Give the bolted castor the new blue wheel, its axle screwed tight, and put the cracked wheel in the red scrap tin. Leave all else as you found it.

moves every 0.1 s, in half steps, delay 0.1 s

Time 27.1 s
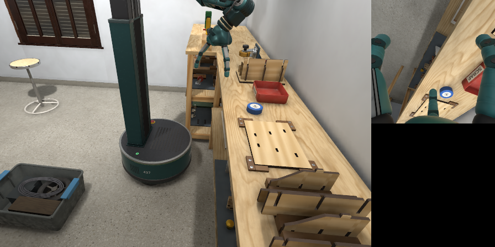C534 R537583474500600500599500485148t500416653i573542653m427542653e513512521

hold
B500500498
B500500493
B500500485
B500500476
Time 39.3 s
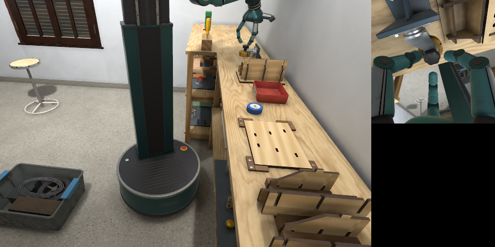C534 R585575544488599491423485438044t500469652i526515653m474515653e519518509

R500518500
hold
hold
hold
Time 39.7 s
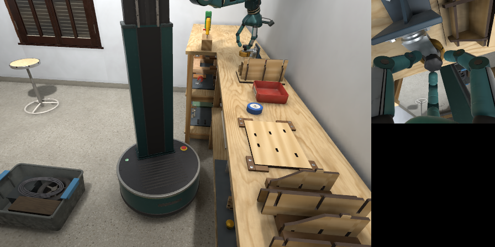C534 R585578544489599491423486438044t500469652i526515653m474515653e519518509

R500500500500502500500t500504501i495497500m505497500
R500500500500504500500
Rt500505500i495497500m505497500
Rt500506500i495497500m505497500
Rt500506500i495497500m505497500
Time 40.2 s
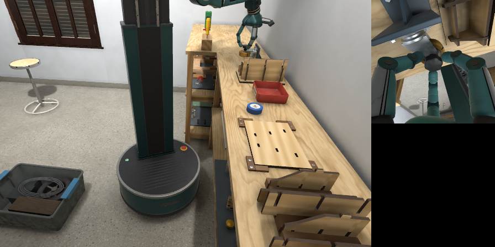C534 R585578544489599491422486440033t500474653i521512653m479512653e519519509

R500500500500498500500t500506500i495497500m503498500
R500500500500492500500i499500499m501500499
R500500500500484500500t500515493i481489489m520489489
R498500500500464500500t500527484i466480475m535480475
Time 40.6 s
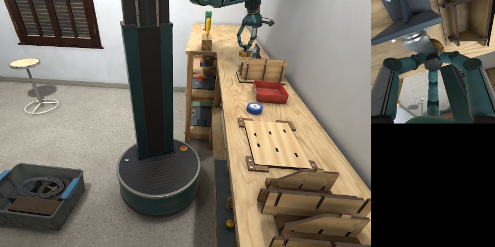C534 R585578544489599491423486438028t500479654i520511654m480511654e519518509

R498500500500442500500t500535475i457475461m543475461
R498498498500414500500t500536475i456475460m544475460
R498498498500394500500
R498498498500382500500t500535476
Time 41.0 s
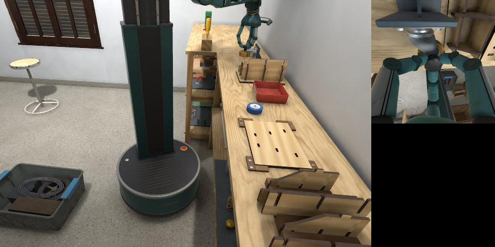C534 R585578545495599487462486409023t500481652i518510652m482510652e522517508

R498498498502382500500
R500498498500382502500
R500498498500382502500
R500498498500380500500
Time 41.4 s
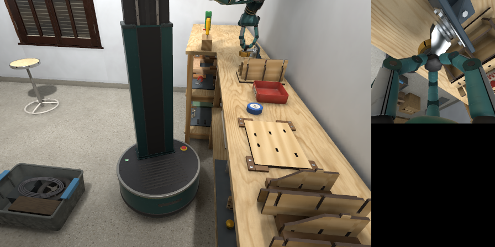C534 R584578545506599487543486411023t500481652i518510652m482510652e529510510

R501498496500382500500
R502498498498382500500
R504498497498382500500
R504496497498380500500
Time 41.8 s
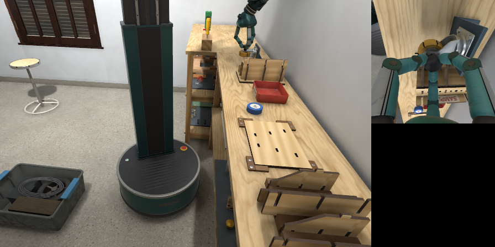C534 R584578544514599497595486474023t500481652i518510652m482510652e536499516

R504496497498380498500
R504496499498382498500
R504496499500382498500
R506496499500380498500
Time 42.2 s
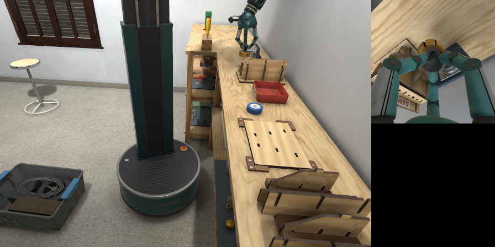C534 R584578544512599507588486546023t500481652i518510652m482510652e538495520

R506498501500382498500
R504498501497382496500
R505496503499382496500
R505496503500380498500
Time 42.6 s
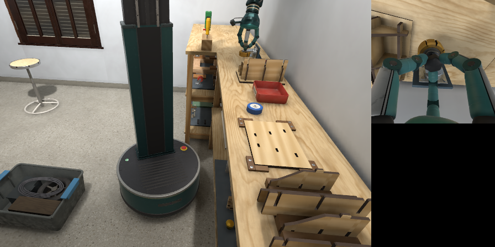C534 R584578544502599514524485596023t500481652i518510652m482510652e532502520

R503496504500380498500
R503496504499380496500
R501496504501382496500
R501496504502382498500
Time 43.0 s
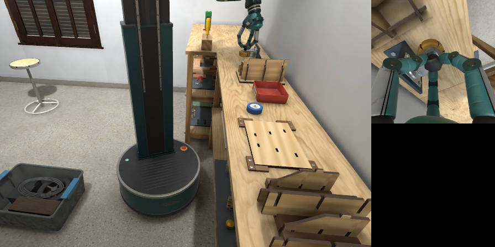C534 R585578544490599510435485574023t500481652i518510652m482510652e522513516

R501496504502384498500
R501496504502396498500
R498496502502410498500
R498496502502426498500
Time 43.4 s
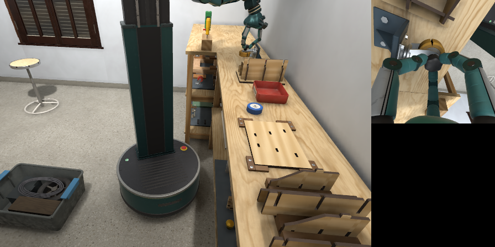C534 R585578544485599502402485514023t500481652i518510652m482510652e519517513

R498496502502442498500i457477460m543476460
R500496502502466498500i457477460m543476460
Ri457477460m543476460
R500496500i457477460m543476460
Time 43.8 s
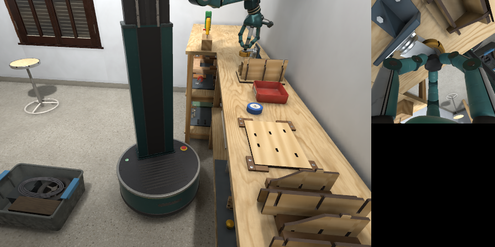C534 R585578544487599496405486472023t500481652i518510652m482510652e517519510

R500496500500500500500i457477460m543476460
Ri457477460m543476460
Rt500527484i464481473m536481473
Rt500510496i486493494m514493494
Rt500499500i500500501m500500501
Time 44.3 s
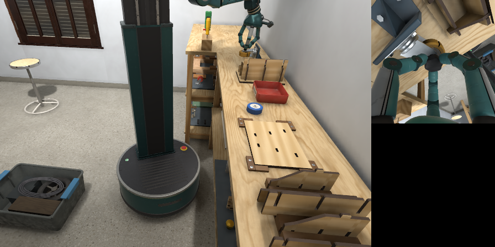C534 R585578544487599496405486472024t500481652i518510652m482510652e517519510

Rt500499500i501500500m499500500
R500500500500502500500t500499499i501500499m499500499
R500500500500506500500t500499499i501501499m499500499
R500500500500512500500t500495500i504502499m496502499
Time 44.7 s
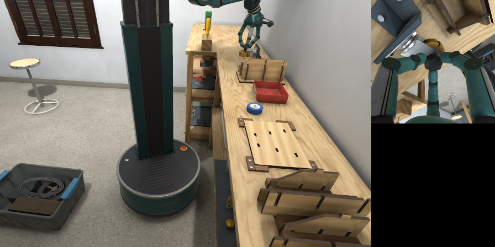C534 R585578544487599496405486473029t500478652i520512653m480512653e518519510

R500500500500528500500t500493500i505503499m494503499
R498500498500550502500t500495501i504502500m496502500
R498500498500580502500
R498500498500604500500
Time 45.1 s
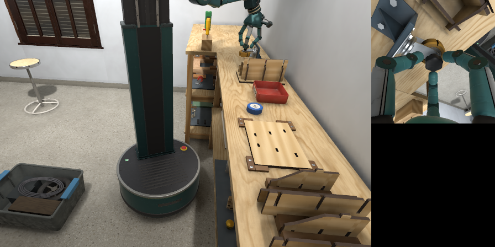C534 R585578544486599500401486500041t500471652i525514652m475514652e518518512

R500500498500616500500
R500500498500618500500
R500500500498618500500
R498500500498618500500
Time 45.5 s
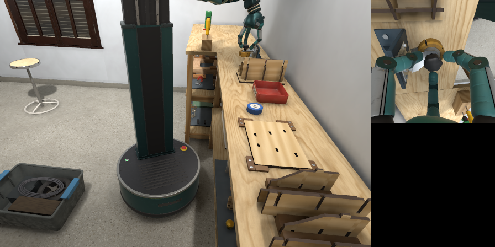C534 R585578544491599511433485572041t500471653i525514653m475514653e523512517

R498498500500618500500
R500500500500616500500
R500498500500618502500
R500498500500618502500
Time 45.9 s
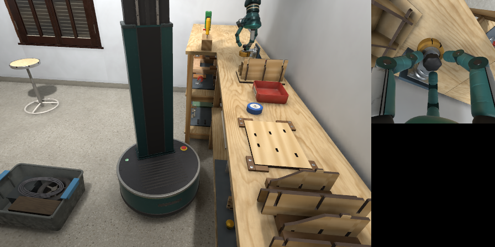C534 R585578544501599515500485599041t500471653i525514653m475514653e529505520

R498498500500618502500
R498498500500618500500
R498498498500618500500
R500500500500618502500
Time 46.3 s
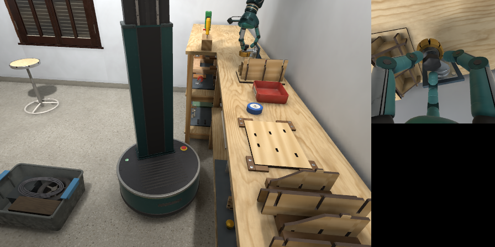C534 R584578545512599508581485557041t500471653i525514653m475514653e537495520

R500500500500618502500
R502500500500618500500
R500502500502616500500
R500500500502616500500
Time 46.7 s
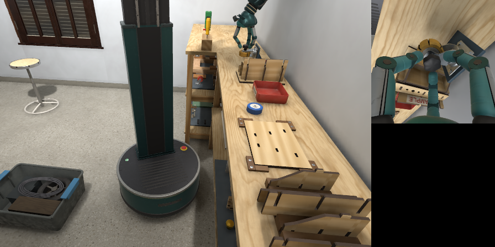C534 R585578544514599496596486477041t500471653i525514653m475514653e535501515

R500500500502618500500
R500500500500618500500
R500500500500618500500
R502500500502616500500
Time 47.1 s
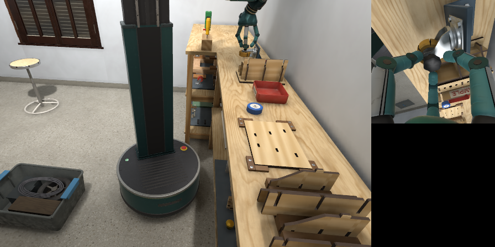C534 R585578544506599487546486412041t500471653i525514653m475514653e528511510

R502500500502608500500
R500500500500596500500
R500500500500582500500
R500500500500566498500
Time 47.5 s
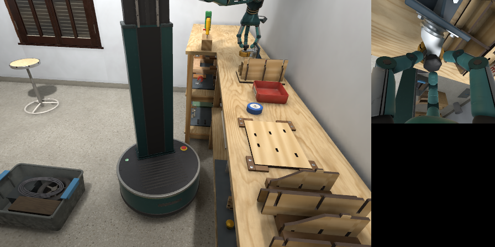C534 R585578544496599487474486405041t500471653i525514653m475514653e522516508

R500500500500538498500
R498500500500514500500
hold
R500500500
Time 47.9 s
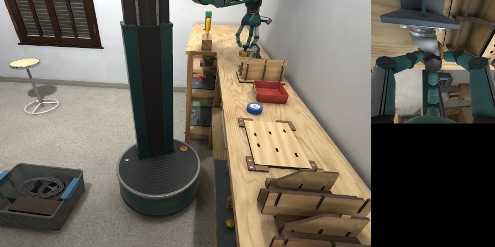C534 R585578544493599488452486414041t500471653i525514653m475514653e520518508

Rt500504500i497499500m503498500
Rt500506500i496497500m505497500
Rt500506500i495497500
Rt500506500i495497500m505497500
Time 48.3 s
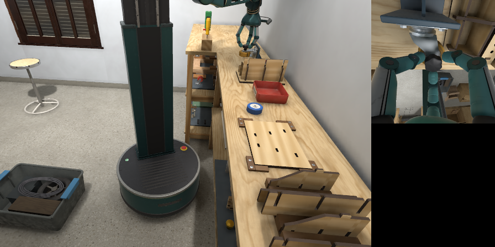C534 R585578545493599488452486413032t500477653i522512653m479512653e520517508

R498500500500498500500t500506500i495497500m505497500
R500500500500496500500t500503500i495497500m501500500
R500502500500490500500t500508497i492495496m509495496
R498502498500472500500t500521489i475486484m526485484
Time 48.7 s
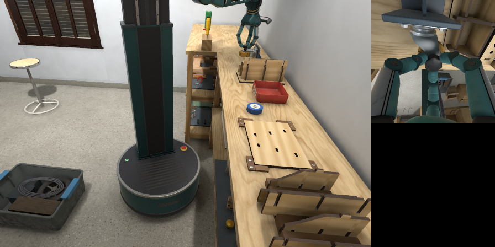C534 R585578545493599488454486412027t500480654i519511653m480512653e521517508

R498500498500450500500t500529483i467481475m535480474
R498500498500422500500t500528483m533481475
R498500498500398500500t500530481i465480472m536479471
R498498498500384500500t500533478i462478467m539477466
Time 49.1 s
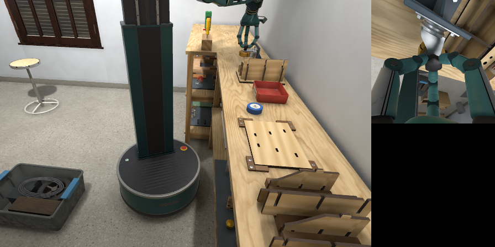C534 R585578545499599486495486401023t500482652i517510652m482510652e523516508

R499498496498380500500t500536475i459476462m542476461
R499498496498382500500
R501498496500382500500m542476462
R501498496500382500500t500535475
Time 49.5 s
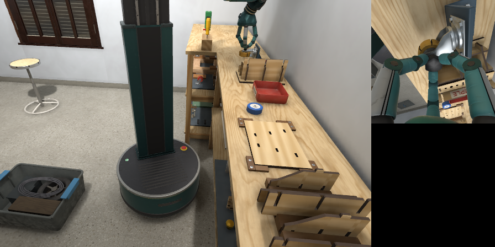C534 R584578545511599492578486439022t500482652i517510652m482510652e532506512

R503498495498382500500
R504498497498382500500
R506498497498382498500
R506498497498380498500
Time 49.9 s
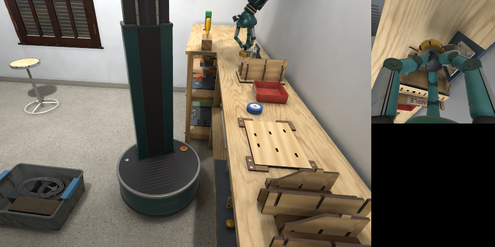C534 R584578544513599503597486518022t500482652i517510652m482510652e538496518

R506496499498380498500
R506496499500382498500
R506498501500382498500
R506498501499382496500
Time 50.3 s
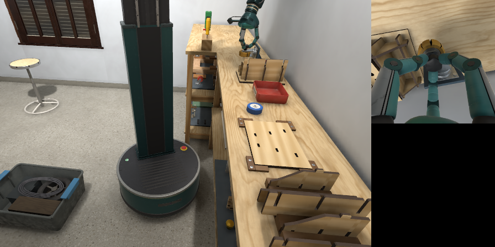C534 R584578544506599513551486585022t500482652i517510652m482510652e535498521

R507498503499382496500
R505498503499382496500
R505498505500380498500
R505496505502380498500
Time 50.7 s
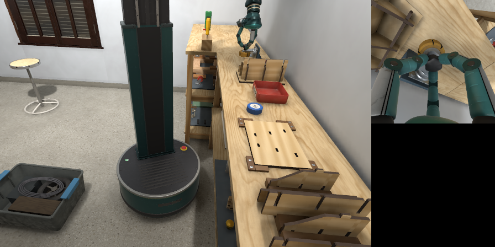C534 R584578544496599514480486597022t500482652i517510652m482510652e529506520

R503496506502382498500
R501496506501382496500
R501496506502382498500
R499496504502388498500
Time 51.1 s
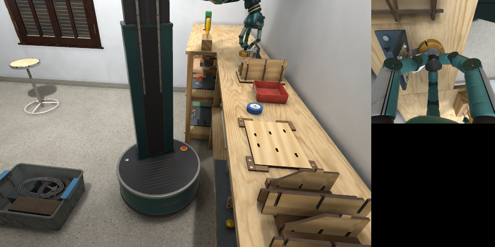C534 R585578544487599506414486548022t500482652i517510652m482510652e521514515

R499496504502400498500
R499496504502414498500
R499496504502432500500
R498496502502460500500
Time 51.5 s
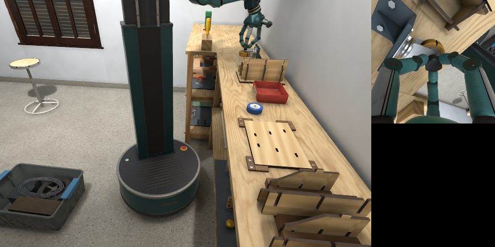C534 R585578544486599497402486483022t500482652i517510652m482510652e518518511

hold
R498496502502498500500
hold
Rt500528484i466481474m534480474
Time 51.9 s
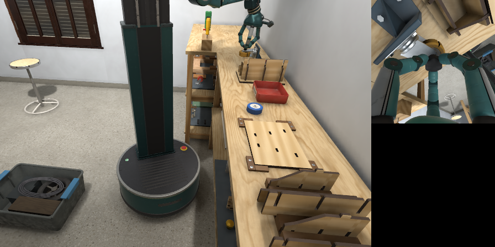C534 R585578544487599496405486472022t500482652i517510652m482510652e518519510

Rt500510496i487493494m513492494
Rt500499500i500500501m500500501
R498498500i501500500m499500500
R498500500500502500500t500499499i501500499m499501499
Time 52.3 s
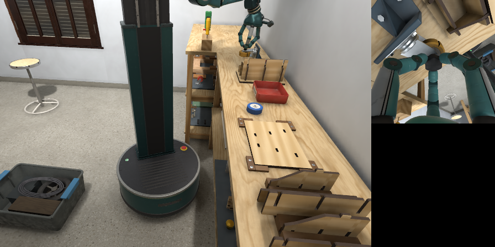C534 R585578544487599496405486472026t500479653i519511653m481511653e518519510

R500500500500506500500t500499499i501501499m499501499
R500500500500512500500t500495499i504502499m496502499
R500500500500528500500t500493500i506503500m495503500
R498500498500550500500
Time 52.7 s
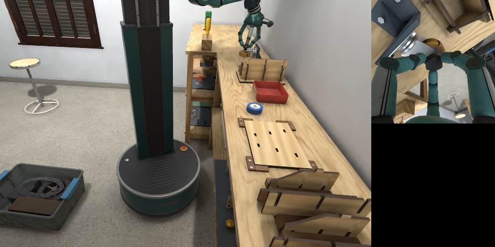C534 R585578544487599498403486482036t500474652i523513652m477513652e518519511

R498500498500580502500
R500500498500604502500i501500500
R502500498500616500500
R500500500498618498500
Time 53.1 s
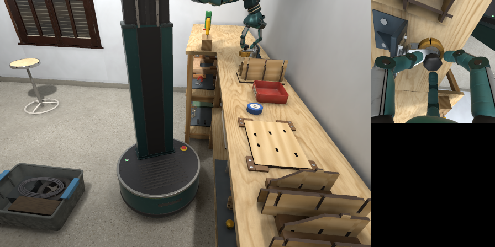C534 R585578544487599508413485548041t500471652i525515652m475514652e520516514

R498498500498618500500
R500498500500618500500
R500500498500618500500
R500500498500618500500
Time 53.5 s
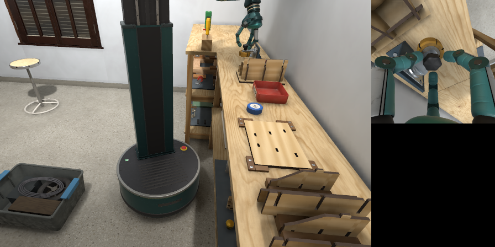C534 R585578544498599514479486597041t500471652i525515652m475514652e527508519

R498498500500618502500
R498498500500618502500
R500498500500616502500
R500498500500616500500
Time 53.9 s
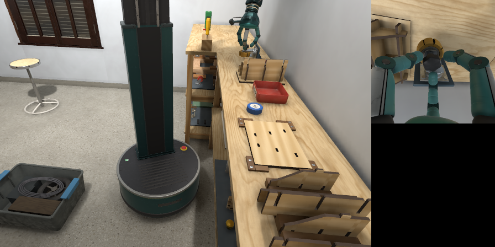C534 R584578544507599512550486585041t500471652i525515652m475514652e533500521

R500498500500618500500
R498500500500618502500
R500500500500618502500
R500500500502618500500
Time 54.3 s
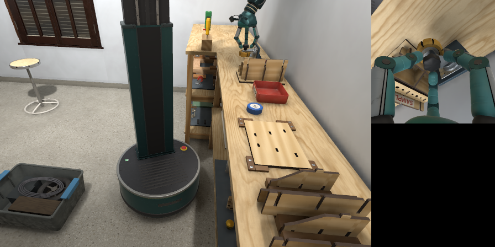C534 R585578545514599501599486509041t500471652i525515652m475514652e538495518

R500500500502618500500
R500500500502618500500
R502500502500618500500
R500500500500618500500
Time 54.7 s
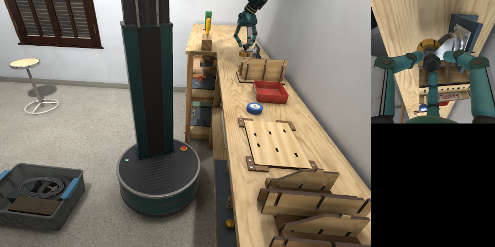C534 R585578545510599490571485431041t500471652i525515652m475514652e532506512

R500500500502618500500
R500500500502616500500
R500500500502608500500
R500500500500594500500
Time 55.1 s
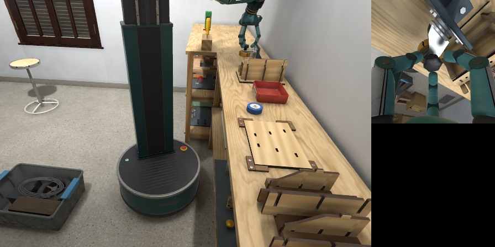C534 R585577545499599486497486401041t500471652i525515652m475514652e524515509

R500500500500558500500
R500500500500522498500
hold
R500500500500500500500
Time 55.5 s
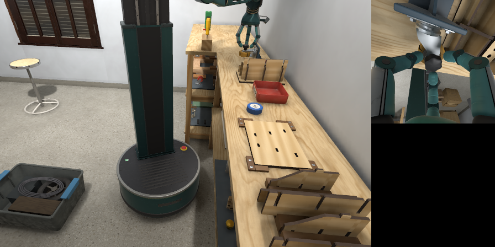C534 R585577545496599487472486405041t500471652i525515652m475514652e522517508

hold
hold
R498502498500498500500t500502500i498499500m502499500
Rt500504500i496498500m504498500
R500502498500498500500
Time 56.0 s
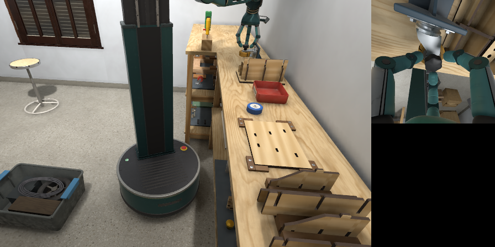C534 R585578545496599487472486405039t500473652i524514652m476514652e522517508

R500500500500498500500t500504500i496498500m504498500
R500500500500496500500t500504500i496498500m504498500
R500498500500490500500t500504500i496498500m504498500
R500500500500472500500t500504500i496498500m504498500
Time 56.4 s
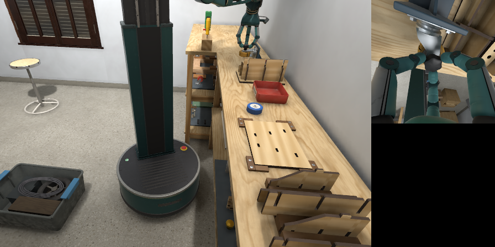C534 R585578544496599487475486404029t500478652i520511652m480511652e522516508

R498500500500450500500t500499500i496497500m500500499
R498500498500420500500t500507497i491495495m510494495
R498500498500396500500t500521489i474485482m527484482
R498500500500384500500t500532480i463479468m538478469
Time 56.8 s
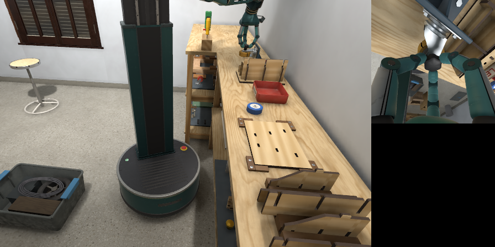C534 R585578544501599486508486401026t500478652i518510653m481511652e525514509

R498498500500382500500t500536476i459477462m541476463
R500498498500382500500t500535477i460477464
R500496498500382500500t500534477
R500496498498382500500
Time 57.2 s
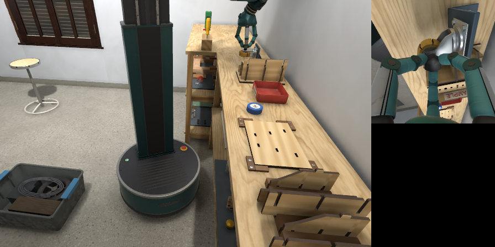C534 R584578544512599493585486449022t500480651i517510651m483510651e534503514

R502496498498382500500i460477463
R502496498500382500500
R502496498500382498500
R502496500500382498500
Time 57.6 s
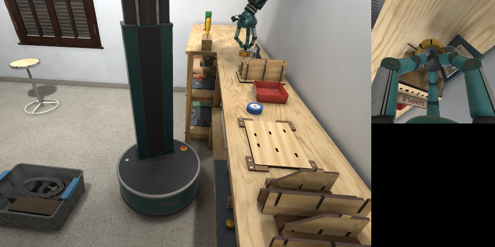C534 R584578544513599505594486531022t500480651i517510651m483510651e538495519

R502496500500384498500
R504496499500382500500
R504496499500382498500
R504496501500382498500
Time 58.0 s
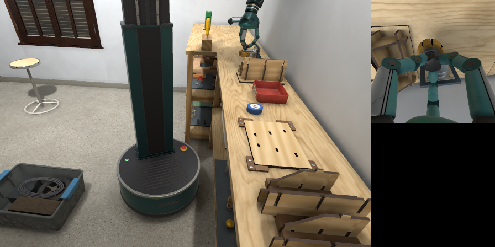C534 R584578544505599513539486591022t500480651i517510651m483510651e532501521

R504496501500382498500
R502496502500382498500
R502496502502382498500
R502496502502384498500
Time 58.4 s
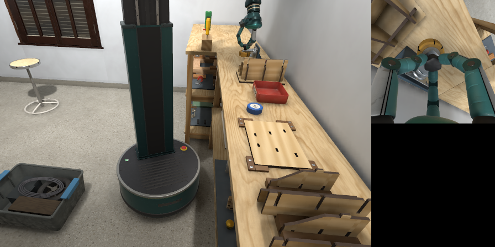C534 R584578544493599512457486589022t500480651i517510651m483510651e524511518

R502496502500384498500
R502496502500382500500
R500496502500384500500
R500496502502390500500
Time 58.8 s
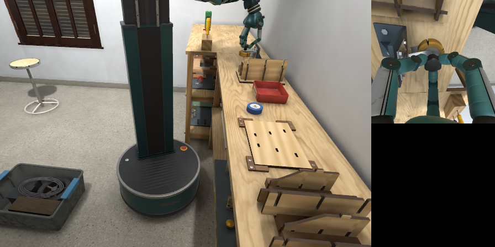C534 R585578544486599505408486537022t500480651i517510651m483510651e520516514

R500496502502404500500
R500496502502440498500
hold
hold
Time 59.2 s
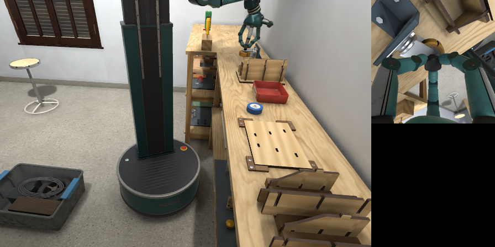C534 R585578544487599496405486473022t500480651i517510651m483510651e517519510

Ri460476463m540476464
Rt500527485i468480475m532481476
Rt500510496i488492494m512492494
Rt500499500i500500501m500500501
Rt500499500i501500500m499500500
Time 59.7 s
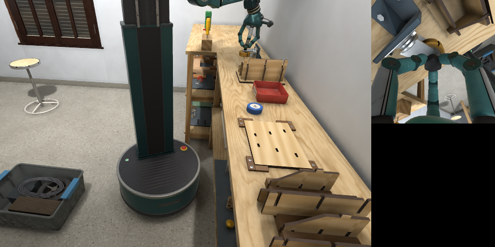C534 R585578544488599496405487471025t500479652i518510652m482510652e517519510

R500498500498504502500t500499499i501500499m499500499
R500500500498506502500t500498500i501500499m499501499
R500502500500512502500t500495500i504502499m496502499
R498502498500530500500t500495501i505503500m495503500
